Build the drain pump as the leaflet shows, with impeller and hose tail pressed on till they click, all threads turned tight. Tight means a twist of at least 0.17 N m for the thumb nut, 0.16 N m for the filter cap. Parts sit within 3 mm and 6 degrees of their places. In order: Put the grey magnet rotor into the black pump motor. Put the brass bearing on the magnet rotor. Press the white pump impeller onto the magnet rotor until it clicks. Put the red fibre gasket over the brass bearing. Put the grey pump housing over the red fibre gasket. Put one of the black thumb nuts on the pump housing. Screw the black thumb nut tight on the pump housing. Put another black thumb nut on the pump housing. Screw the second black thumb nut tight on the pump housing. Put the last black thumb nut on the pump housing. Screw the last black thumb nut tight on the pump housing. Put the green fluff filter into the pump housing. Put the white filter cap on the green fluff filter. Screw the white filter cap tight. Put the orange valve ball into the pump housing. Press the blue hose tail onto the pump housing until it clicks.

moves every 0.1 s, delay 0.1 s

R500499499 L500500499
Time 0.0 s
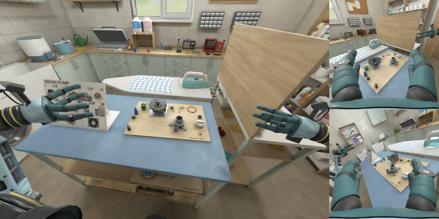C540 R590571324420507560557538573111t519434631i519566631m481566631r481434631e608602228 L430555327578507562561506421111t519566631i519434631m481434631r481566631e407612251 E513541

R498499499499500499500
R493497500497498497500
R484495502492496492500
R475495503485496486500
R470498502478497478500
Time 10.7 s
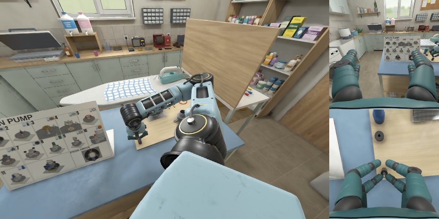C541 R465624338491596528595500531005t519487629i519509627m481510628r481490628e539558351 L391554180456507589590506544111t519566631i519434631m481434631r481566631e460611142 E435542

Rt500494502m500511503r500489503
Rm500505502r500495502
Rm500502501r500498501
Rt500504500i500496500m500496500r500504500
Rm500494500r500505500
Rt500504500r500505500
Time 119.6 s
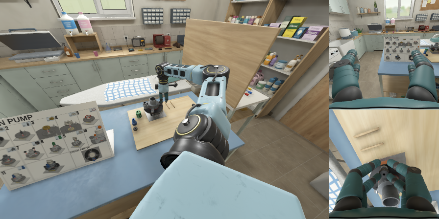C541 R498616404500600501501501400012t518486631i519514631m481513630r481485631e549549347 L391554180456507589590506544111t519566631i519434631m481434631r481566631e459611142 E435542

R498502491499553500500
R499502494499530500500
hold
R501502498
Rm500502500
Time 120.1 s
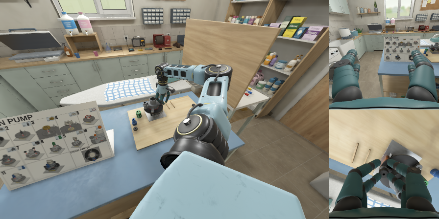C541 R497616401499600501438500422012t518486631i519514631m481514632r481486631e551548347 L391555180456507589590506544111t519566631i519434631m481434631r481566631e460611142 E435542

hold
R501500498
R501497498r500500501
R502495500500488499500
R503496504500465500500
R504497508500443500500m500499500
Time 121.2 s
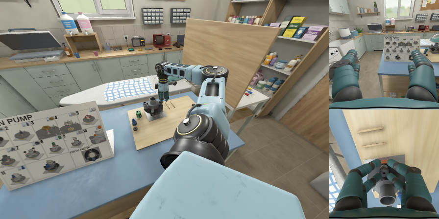C541 R498615405500600500536500407012t518486631i519514631m481514631r481486631e548550348 L391554180456507589590506544111t519566631i519434631m481434631r481566631e459611142 E435542

R492499507501424500500
R490499505501424500500
R492501503501437500500
R495504502501459500500
R500506500501494500500
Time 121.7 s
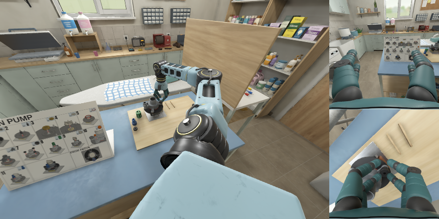C541 R495615408500600500598500481012t518486631i519514631m481514631r481486631e544553349 L391554180456507589590506544111t519566631i519434631m481434631r481566631e460611142 E435542

R506504498501530500500
R509503496500556500500
R510502493500570500500
R509502491500575500500
R508502489500577500500
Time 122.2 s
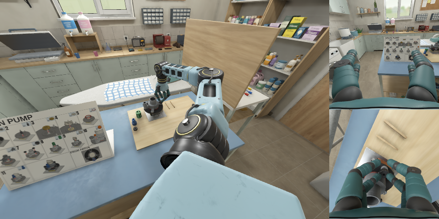C541 R497616408500600500576500436012t518486631i519514631m481513631r481486631e545552349 L390555180456507589590506544111t519566631i519434631m481434631r481566631e459612142 E435542

R506502488500578501500
R503502487500578501500m500502501r500501501e511493495
R500502487500578500500e508497496
R497502487499577500500m500503501
R496501489499564500500
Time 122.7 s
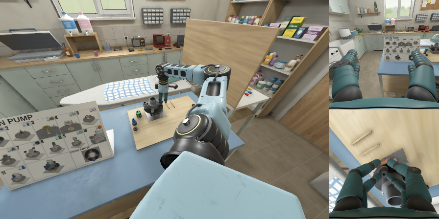C541 R498616403499600501479501402012t518486631i519514631m481513631r481486631e550549347 L390554180456507589590506544111t519566631i519434631m481434631r481566631e459611142 E435542

R497497493499542500500
R500496498499508500500
R503496503499472500500m500499500r500501500
R504497507500445500500r500500499
R504498509500430500500
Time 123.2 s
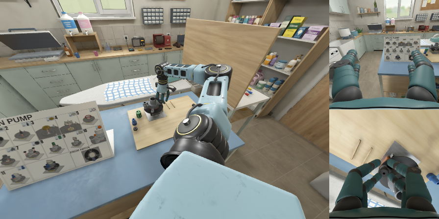C541 R498615402500600500455500411012t518486631i519514631m481515631r481486632e550548347 L391554180456507589590506544111t519566631i519434631m481434631r481566631e459611142 E435542

R501499510500425500500
R499499511500424499500
R496500510501424500500
R494500509501424500500
R492499507501424500500
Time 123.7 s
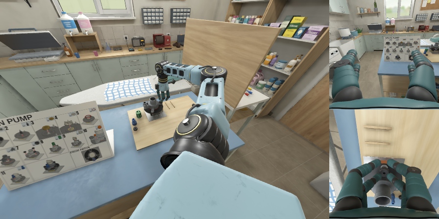C541 R498615406500600500555500416012t518486631i519514631m481514631r481486631e547551348 L391554180456507589590506544111t519566631i519434631m481434631r481566631e459611142 E435542

R491499505501424500500
R492501503501436500500
R495504502501459500500
R500505500501494500500
R506504498500530500500
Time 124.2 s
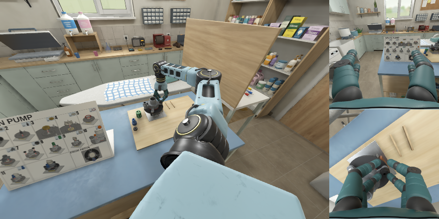C541 R495615408500600500599500488012t518486631i519514631m481514631r481486631e544554350 L391554180456507589590506544111t519566631i519434631m481434631r481566631e460611142 E435542

R509503496500556500500
R510502494500570500500
R509502491500575500500
R508502489500577500500m500502501r500500501
R506502488500578500500e511493496
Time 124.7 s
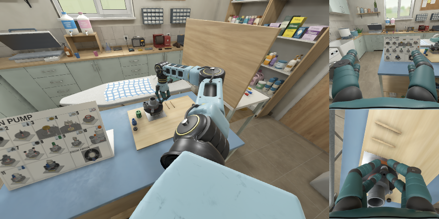C541 R498616407500600500561501421012t518486631i519514631m481513631r481486631e546552349 L390554180456507589590506544111t519566631i519434631m481434631r481566631e459611142 E435542

R503502487500578500500
R500502487500578500500
R498502487499578500500m500502501
R498502489499565500500m500502501
R499502492499542500500
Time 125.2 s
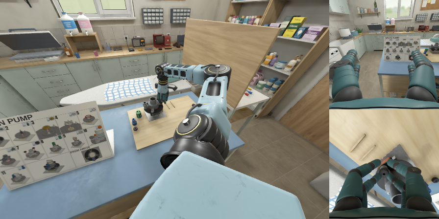C541 R498616402500600501459501409012t518486631i519514631m481514631r481486631e550548347 L391554180456507589590506544111t519566631i519434631m481434631r481566631e459611142 E435542

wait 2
R501502498m500502501
hold
R501501498
R501499498
R501496499500496500500m500502500
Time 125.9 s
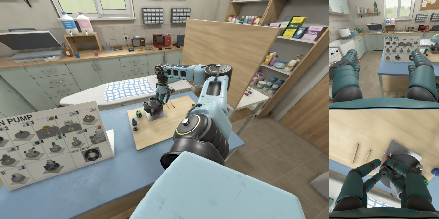C541 R498616401500600501437500422012t518486631i519514631m481514631r481486631e551548347 L391554180456507589590506544111t519566631i519434631m481434631r481566631e459611142 E435542

R502496502500476500500r500500499
R504496506500453500500m500500499
R504497509500436500500m500499500
R502498511500428499500
R500499511500425499500m500499500
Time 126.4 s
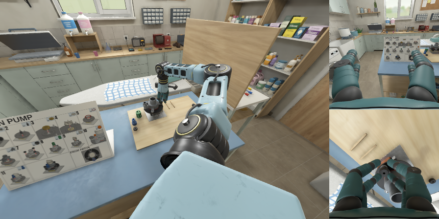C541 R498615403499600500483500401012t518486631i519514631m481515631r481486630e550548347 L391554180456507589590506544111t519566631i519434631m481434631r481566631e459611142 E435542

R498500510500424499500r500500501
R495500509501423500500
R493500508501423500500
R491499506501424500500
R491499504500428500500
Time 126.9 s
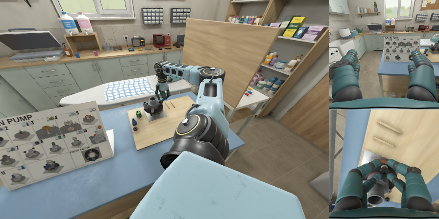C541 R497615407500600500579500439012t518486631i519514631m481515631r481486631e546552349 L391554180456507589590506544111t519566631i519434631m481434631r481566631e459611142 E435542

R493502502500448500500
R497505501500475500500
R503505499501513500500
R508503497501544500500
R510502494501564501500
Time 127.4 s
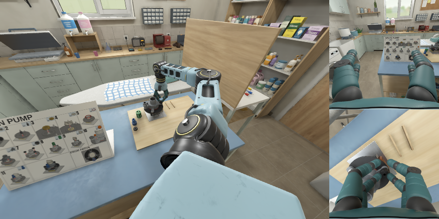C541 R495616408500600500597500478012t518486631i519514631m481514631r481486631e543554350 L391554180456507589590506544111t519566631i519434631m481434631r481566631e460611142 E435542

R510502492500573501500
R509502490500576501500
R507502488499578500500r500500499e512493495
R504502487499578500500e510495495
R502502487499578500500m500501501
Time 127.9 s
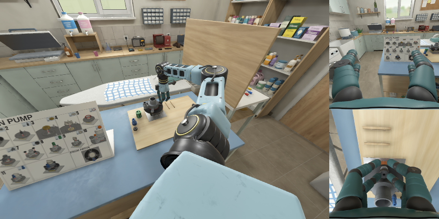C541 R498616405499600501532501405012t518486631i519514631m481513630r481485631e548550348 L390554180456507589590506544111t519566631i519434631m481434631r481566631e459611142 E435542

R499502487499577500500r500501500
R497501488500573500500
R497498491500553500500m500502501
R498496495499527500500r500502500
R501495501499489500500m500502501
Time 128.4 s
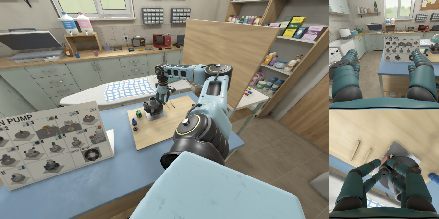C541 R498616401500600501442501419012t518486631i519514631m481514631r481485631e551548347 L391554180456507589590506544111t519566631i519434631m481434631r481566631e459611142 E435542

R504496506499457500500m500501500r500501500
R504497509500436500500m500499500
R503499510500427500500m500499500r500499500
R500500511501425499500
R498499511501424500500
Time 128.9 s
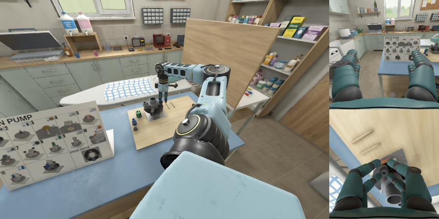C541 R498615404500600500504500400012t518486631i519514631m481514631r481486631e549549347 L391554180456507589590506544111t519566631i519434631m481434631r481566631e459611142 E435542

R494499509501424500500
R493499508501423500500
R491499506501423500500
R491500505501428500500
R493503502501448500500
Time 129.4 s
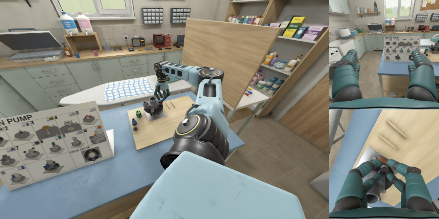C541 R496615408500600500590500457012t518486631i519514631m481514631r481486631e545552349 L391554180456507589590506544111t519566631i519434631m481434631r481566631e459611142 E435542

R497505501501475500500
R503505499500513500500
R508503497500544500500
R510503495500565500500m500501500
R510502492500573500500
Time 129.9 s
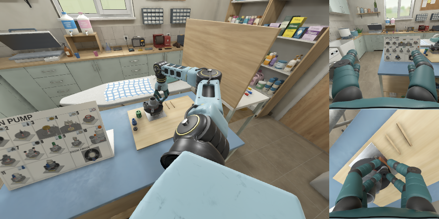C541 R496616408500600500592500462012t518486631i519514631m481513631r481486631e544554350 L391554180456507589590506544111t519566631i519434631m481434631r481566631e459611142 E435542

R509502490500576500500
R507502488500577500500m500502501e513492495
R504502487500578500500m500503501
R502502486500578500500
R499502487500578500500
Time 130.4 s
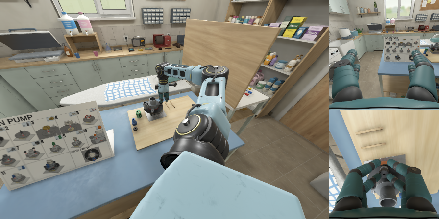C541 R498616405500600501511501401012t518486631i519514631m481513630r481486631e549550348 L391554180456507589590506544111t519566631i519434631m481434631r481566631e459611142 E435542

R498502488499574500500m500503501
R498501491499554500500m500503502r500501501
R499501494
hold
R501502498499504500500m500501501
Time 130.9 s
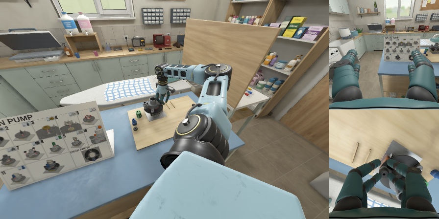C541 R498616401500600501438501421012t518486631i519514631m481515632r481486631e550548347 L391555180456507589590506544111t519566631i519434631m481434631r481566631e460611142 E435542

R501502498
hold
R501500498m500499500
R501497498
R502496500500488500500m500499499
R503496504500465500500
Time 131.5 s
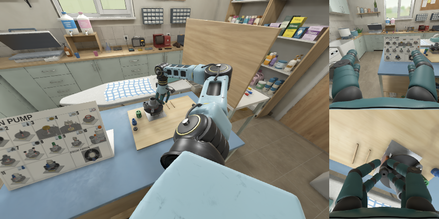C541 R498616401500600500437500422012t518486631i519514631m481515632r481486632e551548347 L391554180456507589590506544111t519566631i519434631m481434631r481566631e460611142 E435542

R504497508500443500500m500499499r500500499
R503498510500430499500
R501499511500425499500
R499499511500424500500
R496499510500424500500
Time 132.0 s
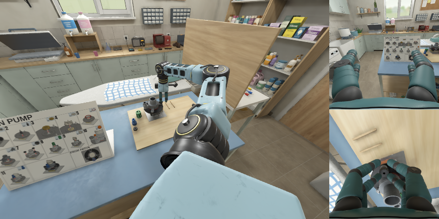C541 R498615405500600500515500401012t518486631i519514631m481514631r481486631e549549347 L391554180456507589590506544111t519566631i519434631m481434631r481566631e459611142 E435542

R494499509501424500500
R492499507501424500500
R491499505501424500500
R492501503501437500500
R495504501501460500500
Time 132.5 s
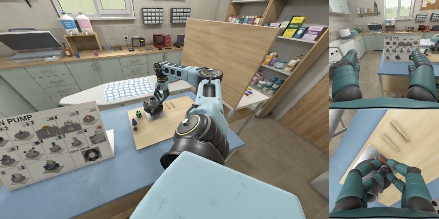C541 R495615408500600500594500466012t518486631i519514631m481514631r481486631e545553349 L391554180456507589590506544111t519566631i519434631m481434631r481566631e460611142 E435542

R500506500501494500500
R506504498500529500500
R509502496500556501500
R510502493500570501500
R509502491500576500500m500501501
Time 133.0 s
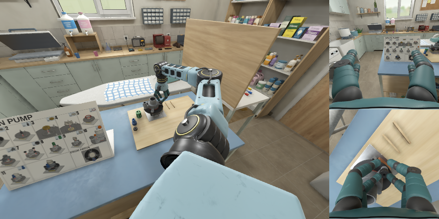C541 R496616408500600500588500453012t518486631i519514631m481513630r481486631e544553350 L391555180456507589590506544111t519566631i519434631m481434631r481566631e459611142 E435542

R508502489500577500500e512493496
R505502488500577500500r500500501
R503502487500577500500m500502501
R500502486499578500500
R497502487499578500500
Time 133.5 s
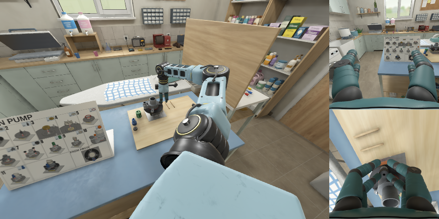C541 R498616404500600501501501400012t518486631i519514631m481513630r481486631e549549348 L390554180456507589590506544111t519566631i519434631m481434631r481566631e459611142 E435542

R497500489499565500500m500503502
R498497493499541500500r500501500
R500496498499507500500
R503496503500471500500m500501500
R504497507500445500500m500499499
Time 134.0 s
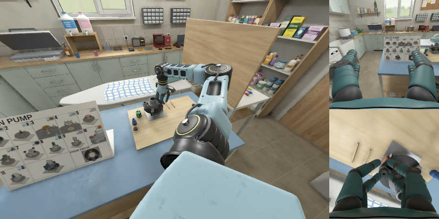C541 R498615401500600500443500418012t518486631i519514631m481516632r481486631e550548347 L391554180456507589590506544111t519566631i519434631m481434631r481566631e459611142 E435542

R503498510500431500500
R501499511500426500500
R499499511500424500500
R496499510501424500500m500499500
R494499509501423500500
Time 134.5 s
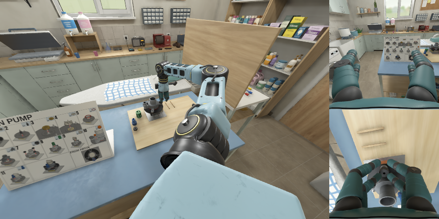C541 R498615405500600500536500407012t518486631i519514631m481515631r481486631e548550348 L391554180456507589590506544111t519566631i519434631m481434631r481566631e459611142 E435542

R492499507501424500500
R490499505501424500500
R491501503501437500500
R495504502501459500500
R500506500501494500500
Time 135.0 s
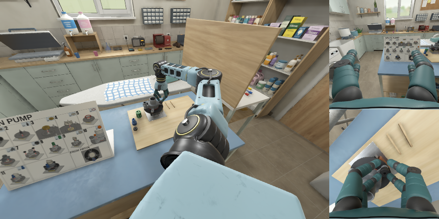C541 R495615408500600500598500481012t518486631i519514631m481514631r481486631e544553349 L391554180456507589590506544111t519566631i519434631m481434631r481566631e459611142 E435542

R506504498500530500500
R509503496500556500500
R511503493500570500500m500501500
R510502491500575500500r500500499
R508502489500577500500m500502501
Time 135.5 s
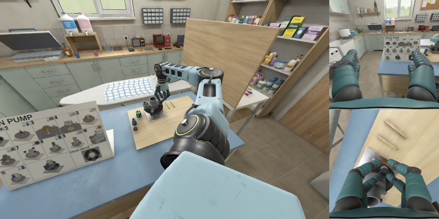C541 R497616408500600500576501435012t518486631i519514631m481513630r481486631e545552349 L390554180456507589590506544111t519566631i519434631m481434631r481566631e459611142 E435542

R506502487500578500500e512492495
R503502486500578500500e510494495
R500502486500578500500m500503502
R498502487499577501500
R497502489499564500500m500504502r500500501
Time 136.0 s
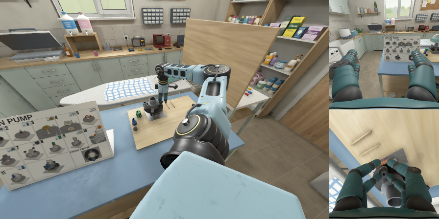C541 R498616403500600501479501402012t518486631i519514631m481513630r481486630e549548347 L390554180456507589590506544111t519566631i519434631m481434631r481566631e459611142 E435542

R498502493499541500500
R499502496499520500500
Rm500503501
hold
hold
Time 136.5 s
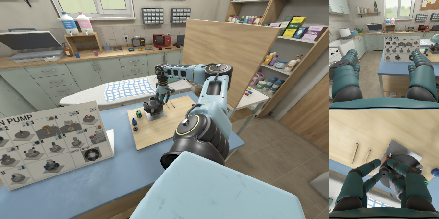C541 R498616401499600501437500422012t518486631i519514631m481516632r481486631e551547347 L391554180456507589590506544111t519566631i519434631m481434631r481566631e459611142 E435542

hold
R501499499m500500499
R501496500499497499500r500499501
R502495503500477499500m500499499
R504496506500454499500m500498499
R504498509500435500500m500498500
